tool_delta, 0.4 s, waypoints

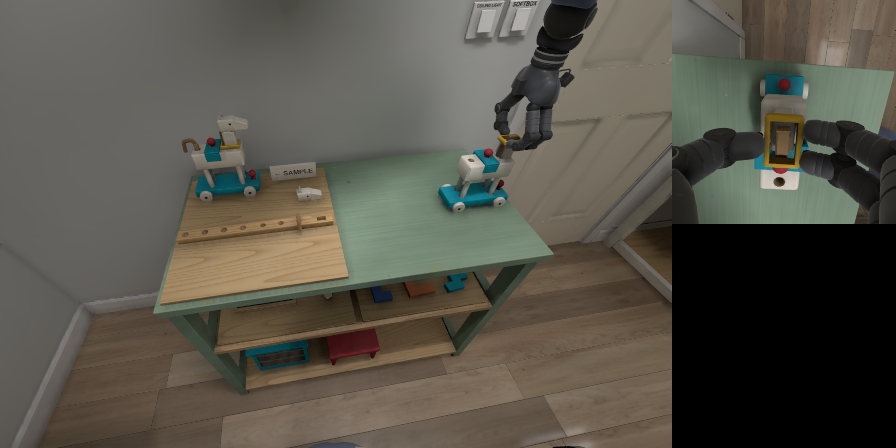R 435 395 656, 1 100 0, 18 0 -98, 30, tips 0 -28 158, 15 25 160, -15 25 160. Camera 590, 0 73 68, 100 0 0

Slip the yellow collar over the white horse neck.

R500500526500500499485t500503499i500498499m500498499
